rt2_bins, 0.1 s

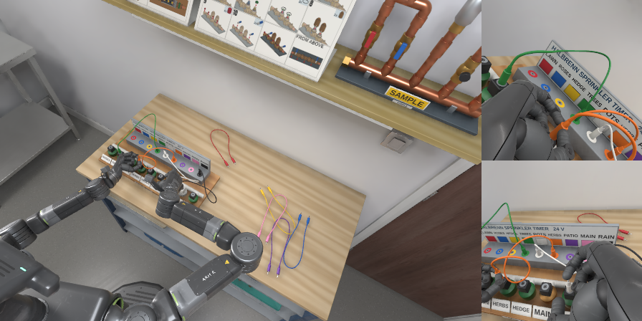R 520 -89 1032, 28 63 -72, 91 -42 -1, 14, tips 17 26 107, 17 68 108, 7 43 74, -10 40 66, -21 39 59. L 637 52 953, 55 -78 -31, -82 -58 -1, 0, tips 18 -35 106, 19 -56 108, 6 -45 63, -10 -43 56, -22 -42 50. Base. Camera 1 -389 2035, 56 0 -83, 16 -98 10

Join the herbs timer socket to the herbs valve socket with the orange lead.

0 128 128 128 128 128 128 216 128 128 128 128 128 128 128 128 128 128 128 128 128 128 128 127 129 127 125 123 128 254 128 128 128 128 128 128 128 128 128 128 128 128 128 128 128 128 128 128
